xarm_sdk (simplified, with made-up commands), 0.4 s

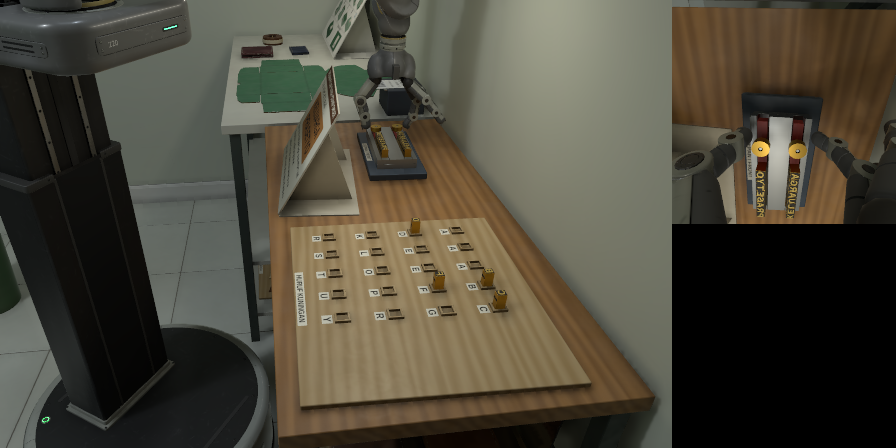R 381 572 887, -1 -1 -100, 85 53 -1, 80, tips 0 -55 176, 30 124 157, 0 48 178, -30 125 157. Base. Camera 843 -622 1372, -38 76 -53, 89 45 0
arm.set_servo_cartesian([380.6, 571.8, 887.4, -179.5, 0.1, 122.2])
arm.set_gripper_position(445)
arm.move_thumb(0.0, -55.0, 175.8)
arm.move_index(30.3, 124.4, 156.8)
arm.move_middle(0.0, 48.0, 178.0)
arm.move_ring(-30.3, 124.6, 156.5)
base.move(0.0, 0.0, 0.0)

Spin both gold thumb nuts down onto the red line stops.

arm.set_servo_cartesian([397.1, 534.5, 887.3, -179.8, 0.1, 121.7])
arm.set_gripper_position(418)
arm.move_thumb(0.0, -50.0, 175.8)
arm.move_index(30.3, 123.7, 157.5)
arm.move_middle(0.0, 48.4, 178.0)
arm.move_ring(-30.3, 124.3, 157.1)
base.move(0.1, 0.0, 0.1)
